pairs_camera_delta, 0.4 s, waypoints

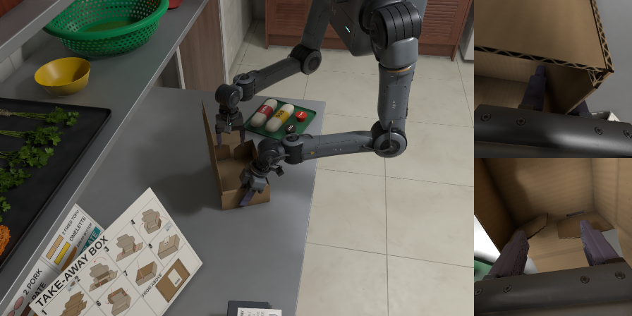R -22 -56 1659, 4 74 67, -99 12 -7, 74. L 19 139 1522, -39 76 52, 22 63 -74, 24. Base. Camera 1155, -5 -74 -67

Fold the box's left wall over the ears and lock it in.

R: position x=+4 y=+4 z=+7 rotation rx=+0.1 ry=+0.0 rz=-0.4 grip=+1 | L: position x=+2 y=+7 z=-4 rotation rx=-1.4 ry=+0.2 rz=-0.5 grip=-23 | base forward=+0 left=+0 turn_left=+0.0
